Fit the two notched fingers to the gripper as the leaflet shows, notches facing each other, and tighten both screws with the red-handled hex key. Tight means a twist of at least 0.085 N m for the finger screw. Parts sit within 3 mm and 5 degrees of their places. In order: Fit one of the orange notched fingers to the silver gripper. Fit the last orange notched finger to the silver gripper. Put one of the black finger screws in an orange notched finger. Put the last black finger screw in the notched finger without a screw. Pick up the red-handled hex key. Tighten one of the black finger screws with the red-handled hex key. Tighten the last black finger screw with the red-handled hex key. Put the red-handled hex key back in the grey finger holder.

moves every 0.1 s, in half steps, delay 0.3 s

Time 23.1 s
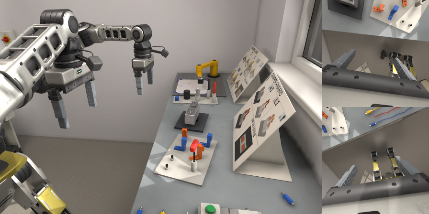C526 R443571379500600500471500404110e424544315 L479589468500600500471500404110e416538502

hold
B505500505
B517500519
B533501537
L504504502 B545502551
R504502502 B552503558
L498500502 B552503557
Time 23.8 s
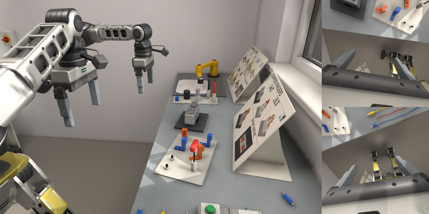C526 R447571381500600500475500403110e429544316 L480589471500600500475500403110e416538503

B545502550
B532501537
L498498498 B516501520
L498498498 B504500500
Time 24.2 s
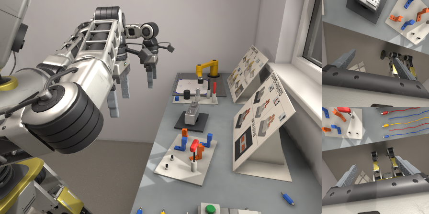C526 R470572392500600500492500400110e461544324 L486589487500600500492500400110e417538507

R496498498 L500498498 B498500482
B498500465
R502500498 L502500498 B500500451
R502500498 L502500498 B501500441
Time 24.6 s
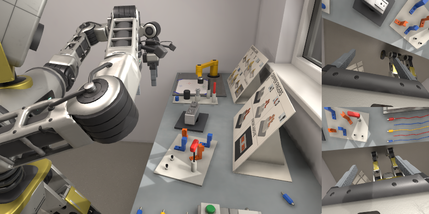C526 R476571395500600500496500400110e474544329 L488589491500600500496500400110e418538508

B501500436
R500500498 B500500434
L500500500 B500500438
B500500446
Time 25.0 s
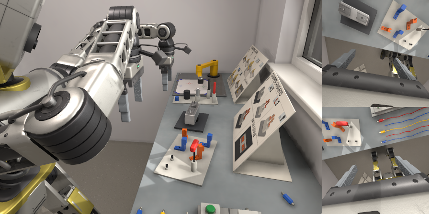C526 R476571382500600500480500402110e465544318 L504589473500600500480500402110e435537503

B500500458
R500500502 L500500502 B500500472
hold
R500500504 L498500504
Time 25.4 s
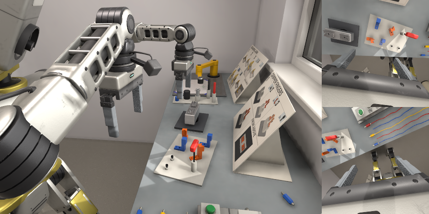C526 R475571367500600500465500407110e451544305 L517589454500600500465500407110e456537492

hold
R500500500
hold
hold
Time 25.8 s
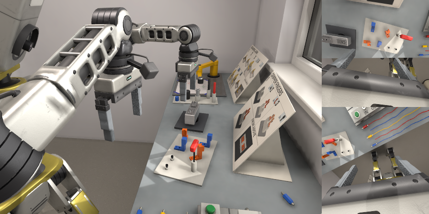C526 R474571364500600500460500408110e447544302 L520589448500600500460500408110e461537489

hold
R493500486e489490481 L500508502500516500460
R484500469e478480463 L498518504500532500460
R474500453e465472448 L498526506500536500460
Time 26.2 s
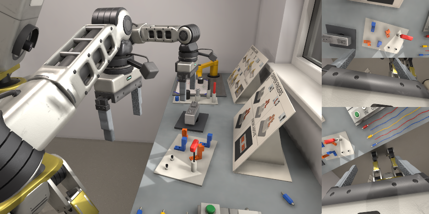C526 R474571364500600500460500408110e447544302 L520589448500600500460500408110e461538489

R467500442e453466436 L498532508500536500462
R462498428e438462429 L497540510500536500500
R458498420e424458428 L497544512500536500500
R456500418e420472430 L499544512500536500500
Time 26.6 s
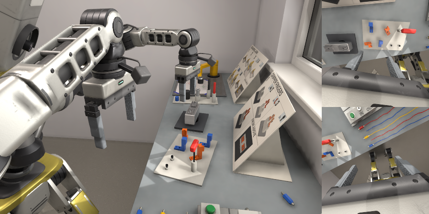C526 R470572356500600500460500408110e443540295 L520593449500600500441500419055e461541491

R456500418e428496434 L499546510500538500500
R458500418 L497548510500538500500
R458500420 L497546510500536500500
R460500426 L497546512500536500500
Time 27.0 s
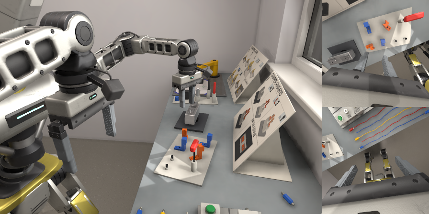C526 R460571339500600500460500408110e427532279 L519603452500600500421500439040e461548493

R467500436e436508463 L499544512500536498500
R475500451e443494477 L499546510500536498500
R482498467e459496486 L497546510502536500500
R491500482 L497546510502536500500
